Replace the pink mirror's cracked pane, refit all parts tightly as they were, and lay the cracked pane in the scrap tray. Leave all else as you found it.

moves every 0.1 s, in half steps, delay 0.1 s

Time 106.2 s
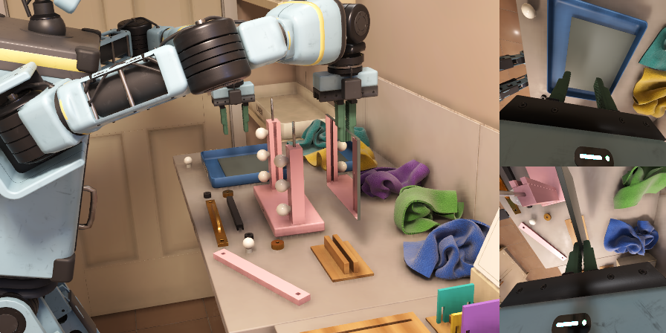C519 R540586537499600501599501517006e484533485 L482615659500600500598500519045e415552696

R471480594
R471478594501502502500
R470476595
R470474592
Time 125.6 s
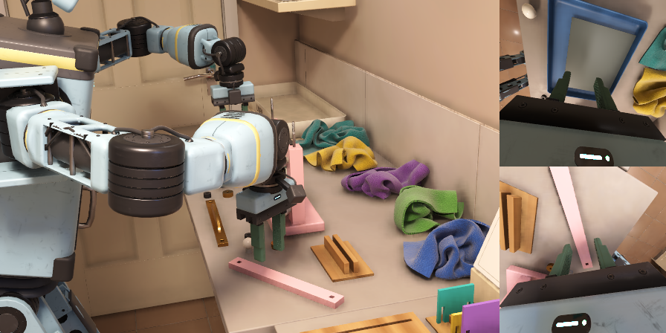C519 R500629504498600501431499427042e463562438 L482615659500600500598500519045e415552696

R499506506502498499500
hold
R500500500
R500504500
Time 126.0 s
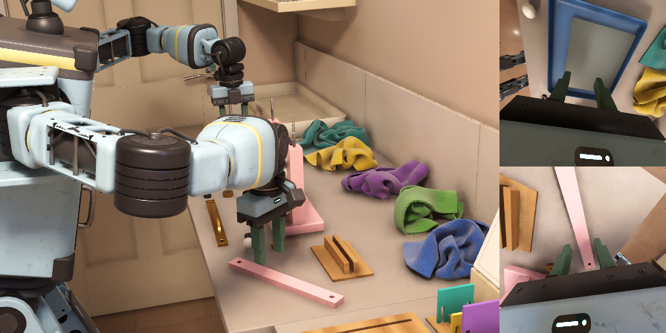C519 R500631506499600501432500427042e464563440 L482615659500600500598499519045e415551696

R498526501
R498548501
R498552501
R497542502e506508506
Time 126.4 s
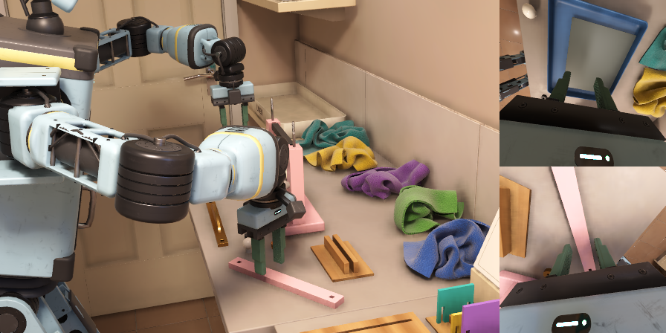C519 R500639506498600501432500427042e465566440 L482615659500600500598500519045e415552696

R498524501
hold
hold
hold
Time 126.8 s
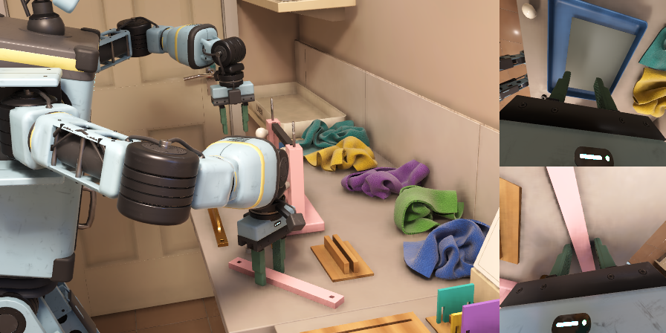C519 R500642506499600501432500427042e466567441 L482615659500600500598499519045e415552696

R500500500500500500460
R500500500500500500460
R500500500500500500464
hold
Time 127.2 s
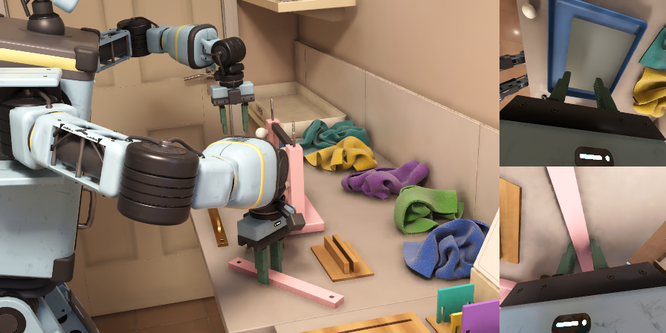C519 R500642506499600501432500427027e465566441 L482615659500600500598500519045e415552696

R500496500
R500474500
R500444500
R498412501
R500390504
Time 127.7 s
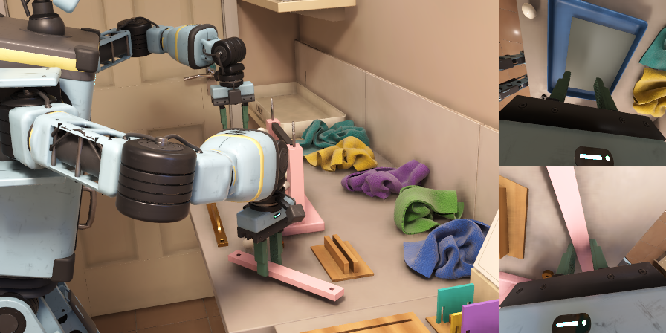C519 R500634506499600502432500427027e464563439 L482615659500600500598500519045e415552696

R502380522
R503384543498500501500e528456530
R507400571e546452554
R509416593e555454576
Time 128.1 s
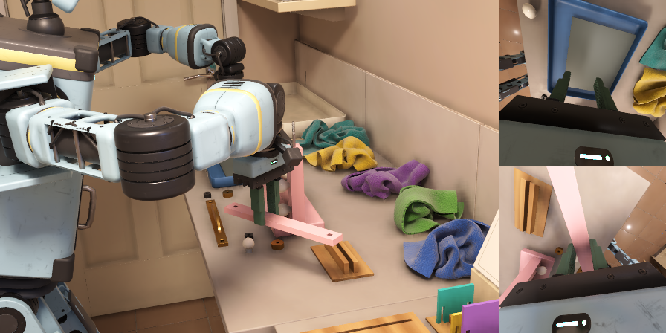C519 R500608513499600501432500427027e470553445 L482615659500600500598500519045e415552696

R509422605499506498500
R510430610499512498500
R515434614500526500500
R518432616502542499500
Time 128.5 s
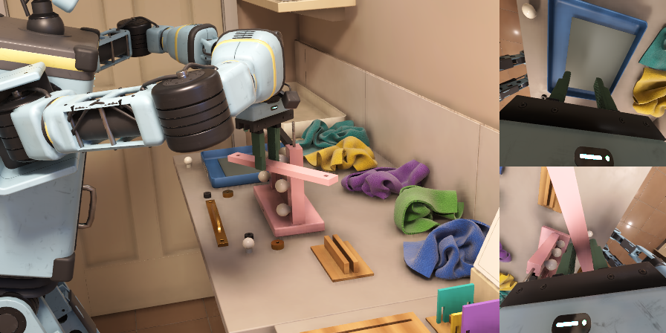C519 R502594533498600501429499430027e479546461 L482615659500600500598500519045e415552696

R519434618502550499500e524450614
R519438618499552498500
R520448619499552498500
R521458624501546497500
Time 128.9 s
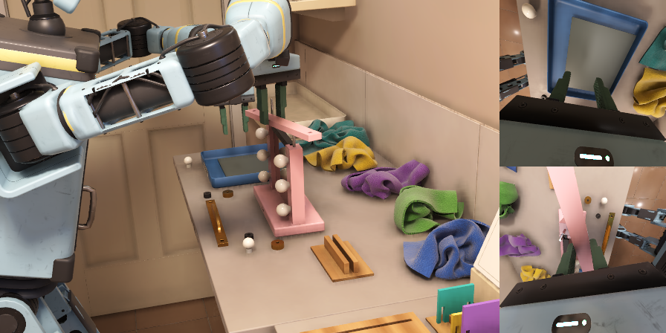C519 R507578562498600501407498464027e485535494 L482615659500600500598500519045e415552696

R519480620501532497500
R514498609501518497500
R510518572502508499500
R508530535
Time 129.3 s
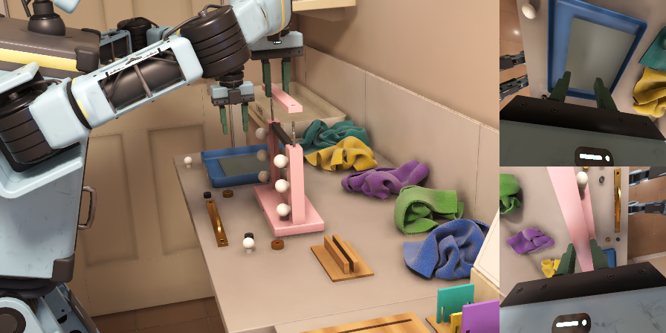C519 R511574587498600501401498485027e482534519 L482615659500600500598500519045e415552696

R505524508
hold
R502502499
hold
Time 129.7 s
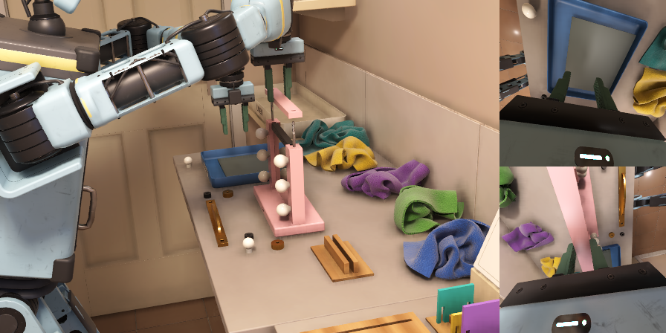C519 R512578590498600502401499485027e483535520 L482615659500600500598500519045e415552696

hold
R497504499
R496510500
R497514499
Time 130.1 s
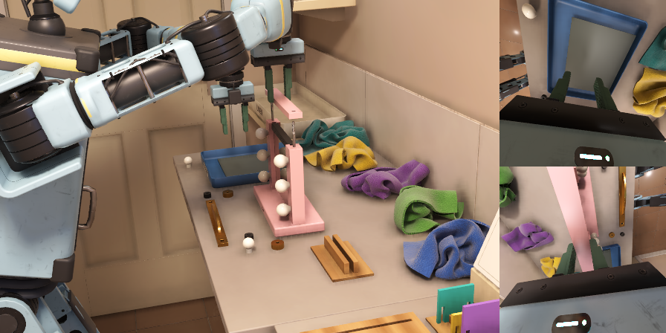C519 R511579590498600502401499485027e483536519 L482615659500600500598500519045e415552696

R498516501
R500516500
R500516500
hold
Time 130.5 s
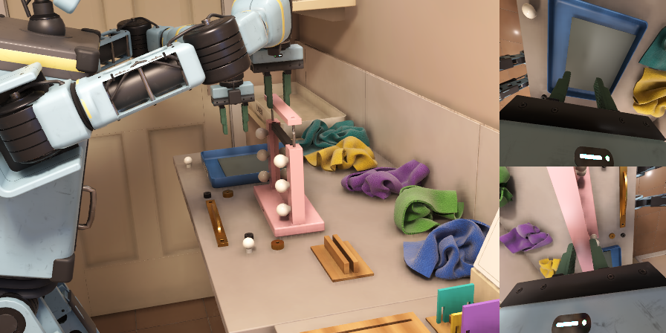C519 R511582590498600502401499485027e483537519 L482615659500600500598500519045e415552696

hold
hold
R502508499503500505500
R502514499504500510500
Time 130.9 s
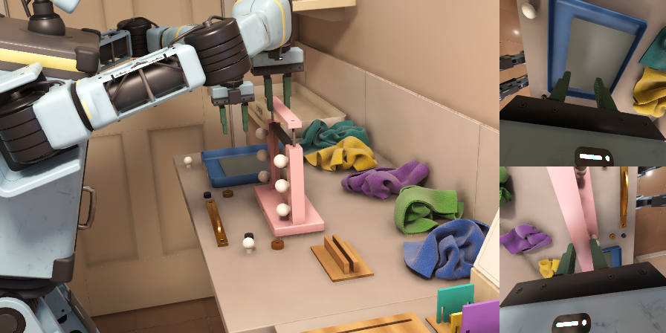C519 R511583590498600502401499485027e484538519 L482615659500600500598500519045e415552696

R502518499503500508500
R500516500
R500518500
R500516500
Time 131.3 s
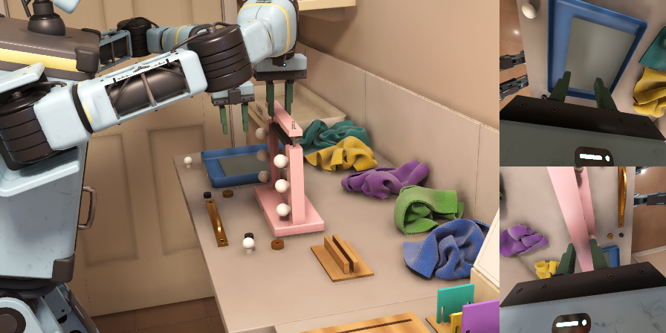C519 R511587590493600504401494485027e485541518 L482615659500600500598500519045e415552696

hold
R500502500
hold
hold
R500508500498500497500
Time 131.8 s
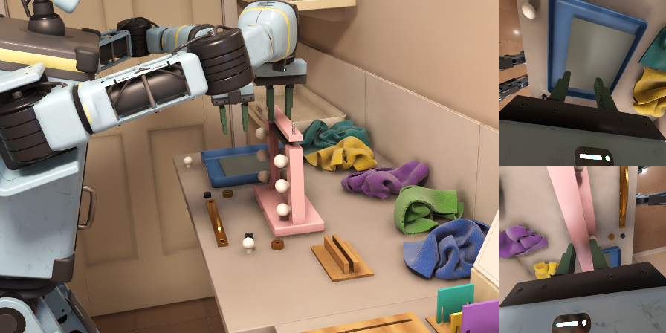C519 R511589590494600504401494485027e485542518 L482615659500600500598500519045e415552696

R498516501497500495500
R498520501497500495500
R498518501497500495500
R498516501
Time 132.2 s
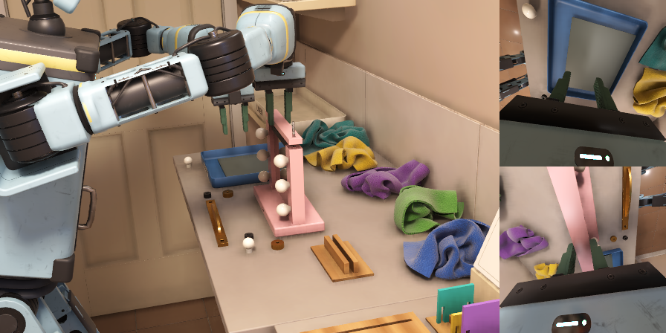C519 R511593590497600502401497485027e485543518 L482615659500600500598500519045e415552696

R498514501
hold
R500508500
hold
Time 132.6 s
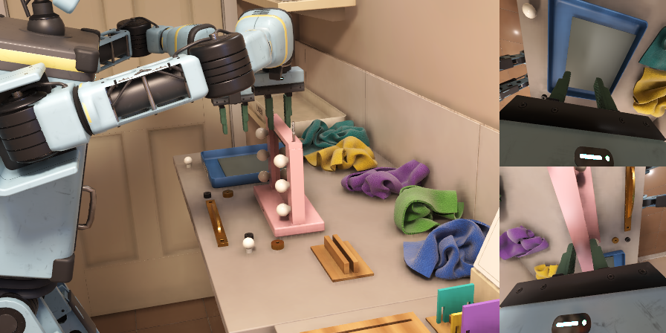C519 R511594590498600502401499485027e485543518 L482615659500600500598500519045e415552696

hold
R500508500499500498516
hold
hold
R500498500
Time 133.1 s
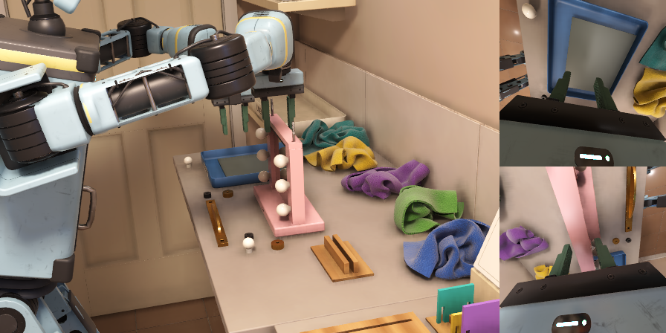C519 R511595590499600502401499485043e486544517 L482615659500600500598500519045e415552696

R500480500
R499450498e492468505
R485426495
R460416489
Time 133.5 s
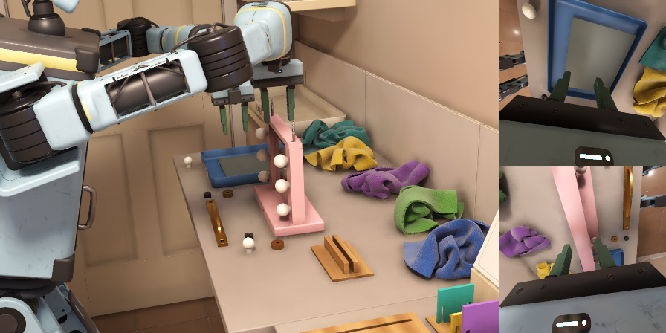C519 R510585590499600501401499485043e484538517 L482615659501600500598499519045e415552696

R433438480500500500497
R410478474
R404526475
R413564479
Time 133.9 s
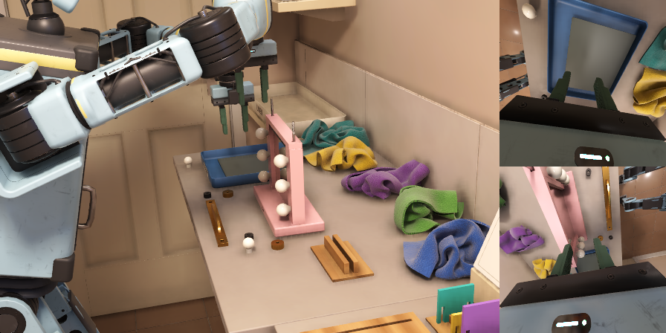C519 R494578586500600502401500485040e483533511 L482615659500600500598500519045e415552696

R428590484499500503497
R442602487e512536485
R450604489
R453606489500500500500
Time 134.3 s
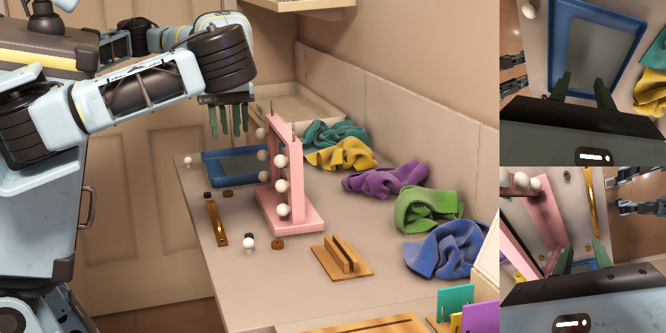C519 R478601582499600501401499485037e487541506 L482615659500600500598500519045e415552696

R459606491
R467602492
R478588495
R490566499
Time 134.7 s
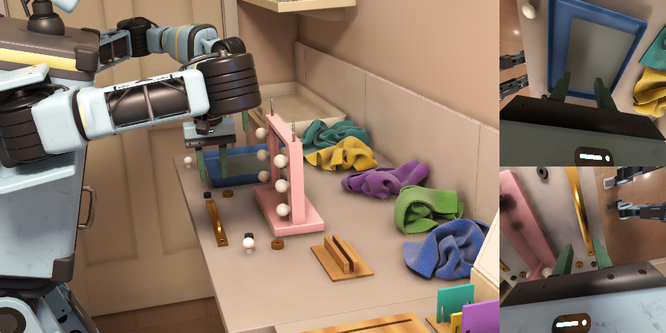C519 R471621580499600501401499485037e488549507 L482615659500600500598500519045e415552696

R497542499
hold
hold
hold
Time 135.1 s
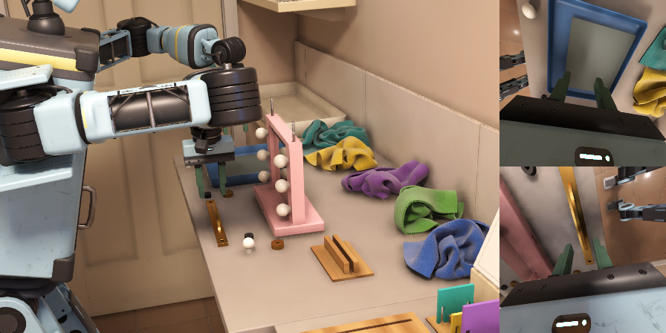C519 R470628580499600501401499485037e489555508 L482615659500600500598500519045e415552696

hold
R501530502
R499560503501500502500
R498566501
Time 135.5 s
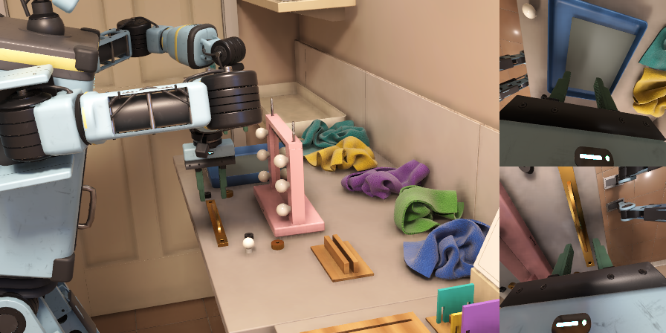C519 R470635580499600501401499486037e489559508 L482615659500600500598500519045e415552696

R498552501
R498530501
hold
R500500500
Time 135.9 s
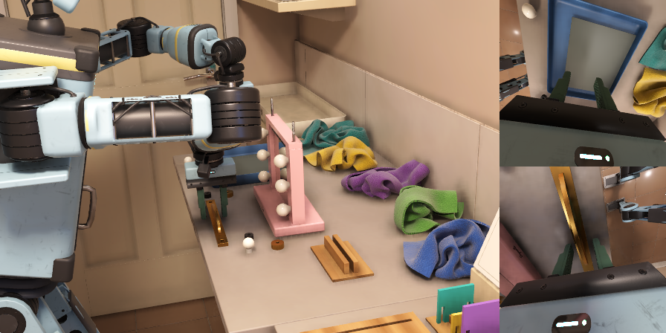C519 R470642581499600501401499485037e488564509 L482615659500600500598500519045e415552696

hold
R500500500500500500463
hold
hold
hold
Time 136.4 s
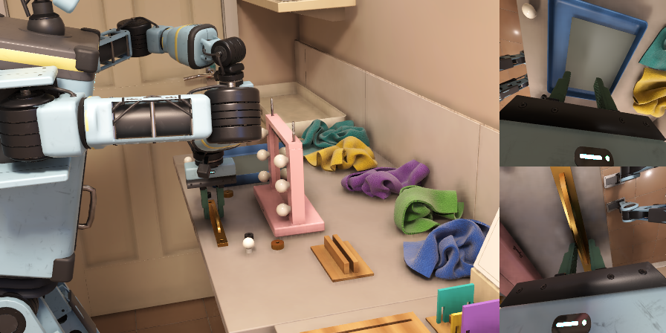C519 R470642581499600501401499486022e488564509 L482615659500600500598500519045e415552696

R500496500e500490500
R500472500
R500444500
R500412500
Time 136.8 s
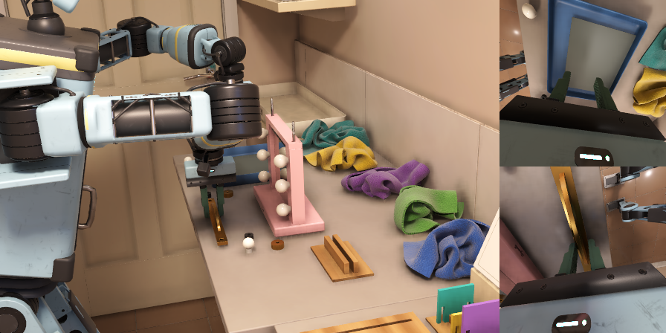C519 R470640581499600501401499485021e488561509 L482615659500600500598500519045e415552696

R502386499
R510374501
R518374503
R533376508e488434496
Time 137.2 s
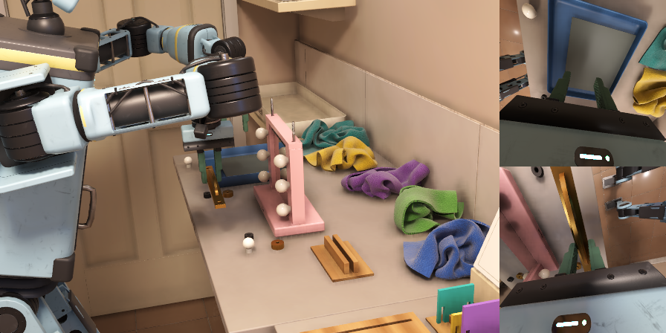C519 R471616581499600502401499485021e488549506 L482615659500600500598500519045e415552696

R547382511e487438501
R556384514
R564390516
R581402520499500498500
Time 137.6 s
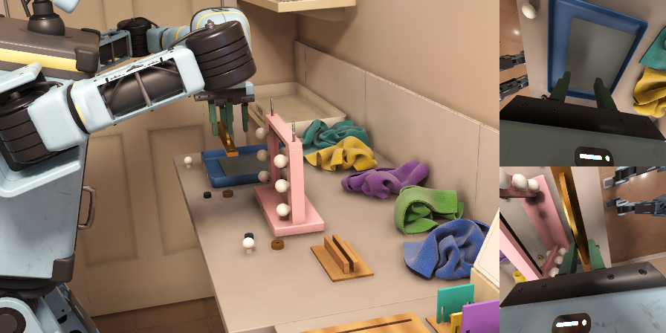C519 R481590583498600502401498485021e485536506 L482616659500600500598500519045e415552696

R595426523
R605458529
R605492529
R577520520
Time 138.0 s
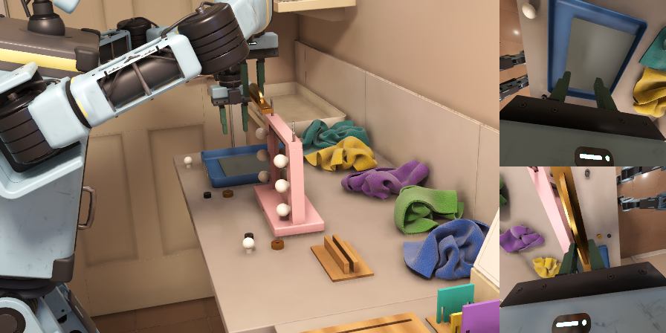C519 R504573588498600502401498485021e482532517 L482615659500600500598500519045e415552696

R539532509
R515524502499500498500
hold
hold
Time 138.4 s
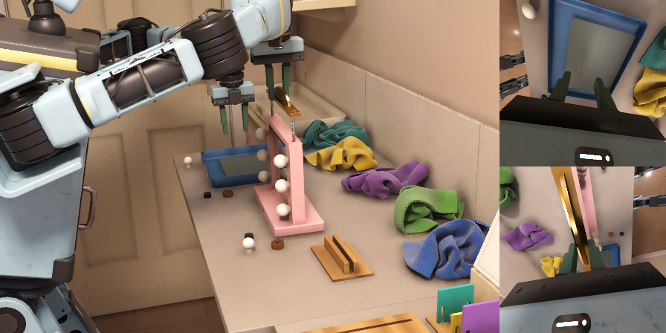C519 R512578590498600501401499485021e482535520 L482615659500600500598500519045e415552696

hold
R499506498
R497512499
R497516499
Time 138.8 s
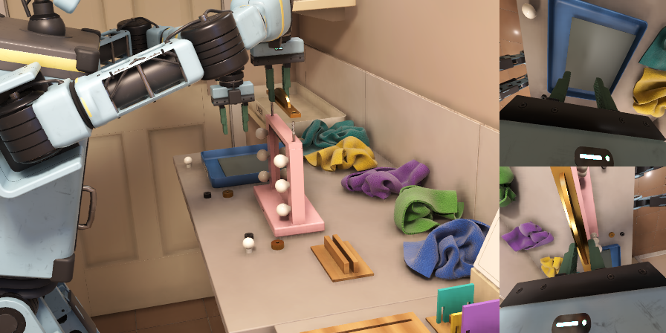C519 R511578590498600501401499485021e483536520 L482615659500600500598500519045e415552696

R500516500
R500516500
R500514500
R500508500
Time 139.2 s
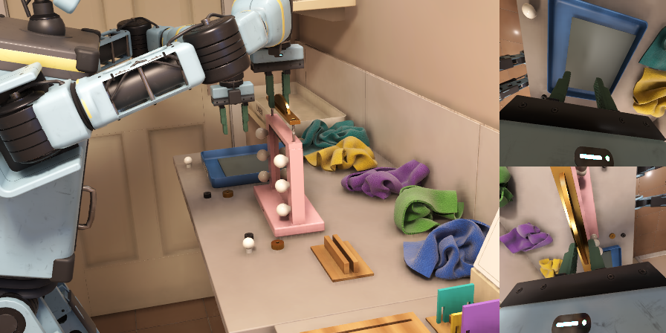C519 R511582590498600501401499485021e483537519 L482615659500600500598500519045e415552696

hold
hold
R500506500504500507500
R502512499506500513500
